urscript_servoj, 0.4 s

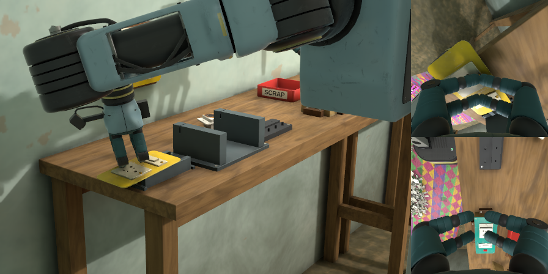R joints 104 91 -104 108 -90 89 -163, 393 -432 144, 0 0 -100, 100 0 0, 14, tips 19 -15 109, 19 15 109, -19 15 109, -19 -15 110. L joints 69 39 -84 97 -99 80 20, 458 131 27, -7 -15 -99, 80 -60 4, 0, tips 19 6 109, 19 -6 109, -19 -5 108, -19 5 108. Torso joints 673. Base. Camera -313 898 434, 59 -75 -31, -79 -62 0
servoj([1.8083, 1.5950, -1.8220, 1.8861, -1.5688, 1.5530, -2.8513]) # right
rq_move(224) # right
set_thumb([0.019, -0.015, 0.109]) # right
set_index([0.019, 0.015, 0.109]) # right
set_middle([-0.019, 0.015, 0.109]) # right
set_ring([-0.019, -0.015, 0.110]) # right
servoj([1.2044, 0.6866, -1.4644, 1.6919, -1.7354, 1.3967, 0.3406]) # left
rq_move(255) # left
set_thumb([0.019, 0.006, 0.109]) # left
set_index([0.019, -0.006, 0.109]) # left
set_middle([-0.019, -0.005, 0.108]) # left
set_ring([-0.019, 0.005, 0.108]) # left
set_torso([0.673])
set_base([0.000, 0.000, 0.0000])

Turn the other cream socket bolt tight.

servoj([1.8079, 1.5945, -1.8224, 1.8838, -1.5682, 1.5523, -2.8530]) # right
set_middle([-0.019, 0.016, 0.109]) # right
servoj([1.2555, 0.6678, -1.5277, 1.6753, -1.7239, 1.4774, -0.7660]) # left
rq_move(254) # left
set_thumb([0.019, -0.005, 0.099]) # left
set_index([0.019, 0.011, 0.093]) # left
set_middle([-0.019, 0.010, 0.094]) # left
set_ring([-0.019, -0.010, 0.094]) # left
set_base([0.000, 0.000, -0.0002])
